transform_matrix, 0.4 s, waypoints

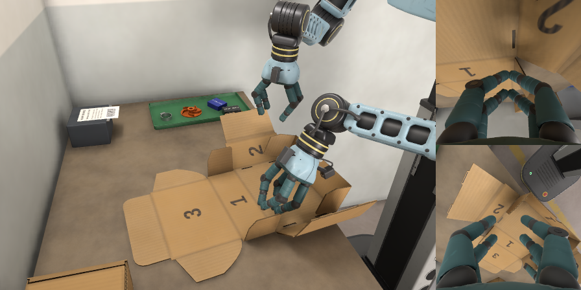R 356 -123 158, 7 -1 -100, -74 67 -6, 39, tips 19 -27 131, 19 28 131, -19 28 131, -19 -28 131. L 442 99 63, 55 13 -83, -7 99 10, 0, tips 18 7 130, 19 -6 130, -19 -7 131, -19 6 131. Base. Camera 666 579 554, -19 -81 -55, -97 23 -1
right matrix: -0.669 -0.740 0.066 0.356 -0.742 0.670 -0.011 -0.123 -0.036 -0.057 -0.998 0.158; gripper: 0.039; thumb: 0.019 -0.027 0.131; index: 0.019 0.028 0.131; middle: -0.019 0.028 0.131; ring: -0.019 -0.028 0.131
left matrix: -0.833 -0.070 0.550 0.442 -0.001 0.992 0.125 0.099 -0.554 0.104 -0.826 0.063; gripper: 0.000; thumb: 0.018 0.007 0.130; index: 0.019 -0.006 0.130; middle: -0.019 -0.007 0.131; ring: -0.019 0.006 0.131
base: 0.000 0.000 0.000

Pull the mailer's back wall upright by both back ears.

right matrix: -0.943 -0.324 -0.071 0.419 -0.324 0.946 -0.021 -0.133 0.074 0.004 -0.997 0.158; gripper: 0.038
left matrix: -0.828 -0.069 0.556 0.442 0.001 0.992 0.125 0.100 -0.561 0.104 -0.821 0.063; thumb: 0.018 0.005 0.129; index: 0.019 -0.002 0.129; middle: -0.019 -0.003 0.129; ring: -0.019 0.003 0.129
